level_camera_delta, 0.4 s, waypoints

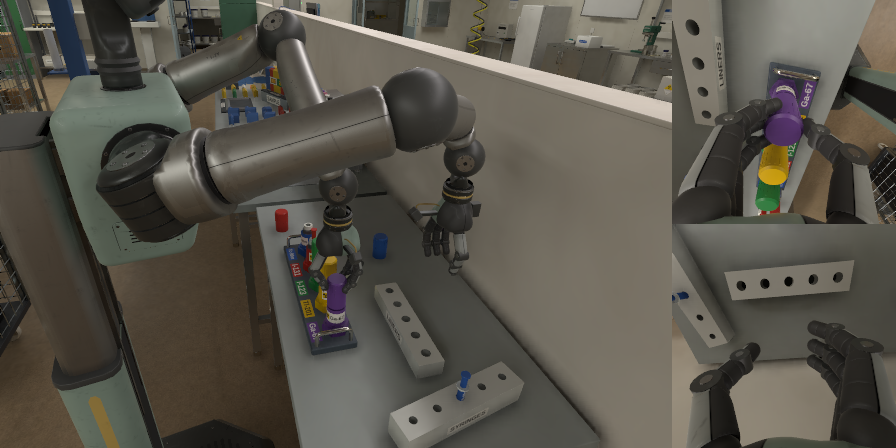R 250 501 741, 0 100 0, -25 0 97, 55, tips 0 -37 145, 23 35 146, 0 35 147, -23 35 147. L 13 559 725, 1 100 1, -94 1 -35, 38, tips 0 28 145, 23 -11 148, 0 -28 146, -23 -17 146. Base. Camera 721, 1 49 87, 100 -2 0

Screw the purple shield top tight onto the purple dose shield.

R500500500500500500499t500500500i500501500m500500500r500500500 L500500501500489500505t500503500i500497500m500497500r500497500 B500500500
